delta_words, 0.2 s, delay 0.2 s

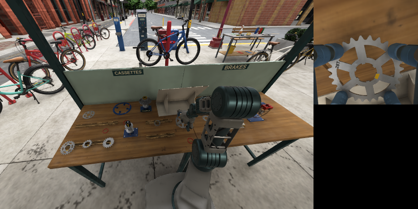R 212 659 539, -7 90 42, -55 -39 73, 91, tips 0 -55 157, 56 0 157, 0 55 157, -55 0 157. Base. Head -8 42. Camera 724, 0 67 74, 100 0 0

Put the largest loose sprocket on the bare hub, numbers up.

R left 18 up 6 near 4 tipaway 5 ccw 5 close 15t500509499i487500498m500488498r512500498 B500500500
